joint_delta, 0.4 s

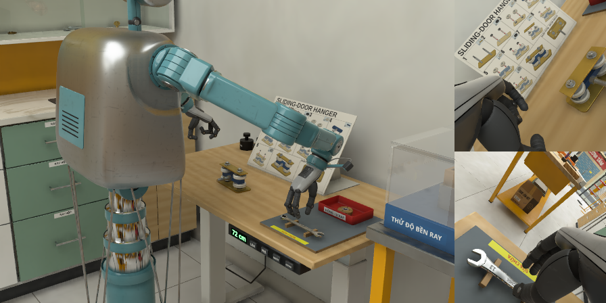R joints 59 49 -76 71 87 -102 -157, 381 -388 69, 0 1 -100, -100 5 0, 26, tips 15 26 125, 21 67 125, 4 68 125. L joints 55 59 -78 125 29 -59 57, 427 194 142, 0 0 -100, -94 34 0, 27, tips 16 -18 106, 17 -76 107, 6 -44 74. Torso joints 323. Base. Camera -717 -1485 749, 57 76 -31, 80 -60 0

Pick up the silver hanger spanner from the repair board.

R502499495505489497496501t500500500i501500500m500500500 Lt500500500i500499500m500500500
